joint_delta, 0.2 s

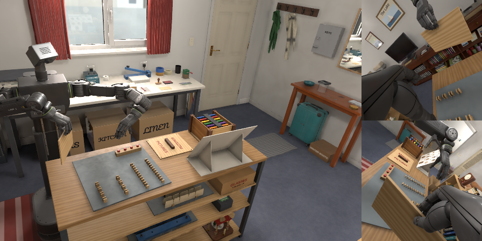R joints 102 19 -80 77 108 -71 -15, 541 40 342, -1 0 -100, 26 97 0, 2, tips 13 32 104, 17 48 105, 3 46 105, -10 44 102, -23 45 92. L joints 100 50 -90 51 135 -79 -66, 617 318 306, 8 -19 -98, -37 91 -21, 81, tips 13 10 103, 18 -89 104, 3 -90 105, -11 -90 102, -24 -88 86. Torso joints 773. Base. Camera 1773 -68 1079, -74 47 -48, 49 86 9

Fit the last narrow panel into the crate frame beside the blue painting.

R501499500499500500500498t498506498i500496499m500499500r500500500l500501500 L500500500499500499499500 B500510500
